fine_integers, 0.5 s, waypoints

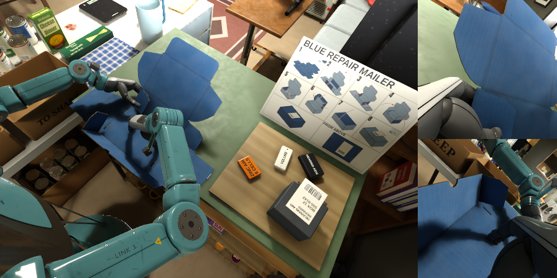R 470 -29 15, 1 3 -100, 1 100 3, 96, tips 16 -10 122, 21 106 124, 4 106 125. L 564 75 28, -14 -94 -30, -93 2 37, 19, tips 16 -31 123, 21 -68 125, 4 -63 124. Base. Camera 244 -395 720, 45 23 -86, 59 -80 9
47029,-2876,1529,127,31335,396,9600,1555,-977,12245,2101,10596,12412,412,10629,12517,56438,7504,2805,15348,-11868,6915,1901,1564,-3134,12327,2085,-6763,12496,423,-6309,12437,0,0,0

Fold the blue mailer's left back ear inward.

46825,-3241,271,87,31409,16,8596,1535,-781,12277,2096,10543,12395,512,10028,12718,56646,7309,2551,15349,-11853,6898,0,1653,-4216,12089,2089,-5811,12253,436,-5712,12314,-9,7,0
